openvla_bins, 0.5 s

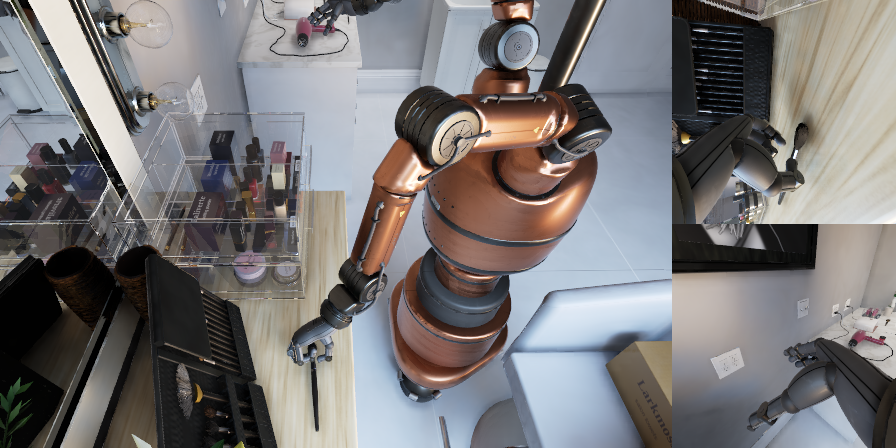R -49 -557 1092, -72 66 23, -44 -69 58, 81, tips 13 -10 103, 18 89 104, 3 90 105, -11 90 102. L -49 281 782, 4 95 30, 100 -6 6, 12, tips 14 -22 91, 14 -57 92, 5 -37 62, -8 -34 56. Camera 779, 1 -68 -74

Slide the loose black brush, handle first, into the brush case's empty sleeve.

128 128 128 128 128 128 255 128 128 128 128 128 128 128 128 128 128 128 128 130 135 128 126 127 127 40 128 128 128 128 128 128 128 128 128 128 128 128
